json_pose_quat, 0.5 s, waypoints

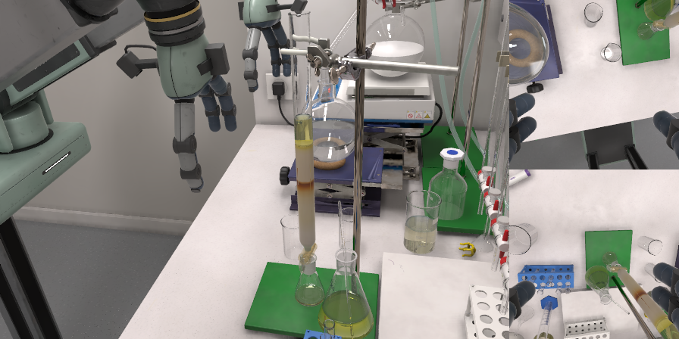R 686 -169 355, 4 16 -99, -5 99 16, 105, tips 0 -62 146, 12 60 147, -12 60 147. L 680 156 342, 6 -13 -99, -19 -97 11, 105, tips 0 62 146, 12 -60 147, -12 -60 147. Camera 899 -654 607, -27 83 -48, 96 26 -9
{"right": {"position": [0.686, -0.169, 0.355], "rotation": [0.020, -0.021, 0.996, 0.081], "gripper": 0.105, "thumb": [0.000, -0.062, 0.146], "index": [0.012, 0.060, 0.147], "middle": [-0.012, 0.060, 0.147]}, "left": {"position": [0.680, 0.156, 0.342], "rotation": [0.060, 0.993, -0.095, 0.038], "gripper": 0.105, "thumb": [0.000, 0.062, 0.146], "index": [0.012, -0.060, 0.147], "middle": [-0.012, -0.060, 0.147]}}

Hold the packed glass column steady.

{"right": {"position": [0.700, -0.167, 0.381], "rotation": [0.081, -0.046, 0.958, 0.271], "gripper": 0.073, "thumb": [0.000, -0.049, 0.146], "index": [0.012, 0.038, 0.147], "middle": [-0.012, 0.038, 0.147]}, "left": {"position": [0.678, 0.120, 0.321], "rotation": [0.205, 0.924, -0.278, 0.162], "gripper": 0.074, "thumb": [0.000, 0.049, 0.146], "index": [0.012, -0.039, 0.147], "middle": [-0.012, -0.039, 0.147]}}
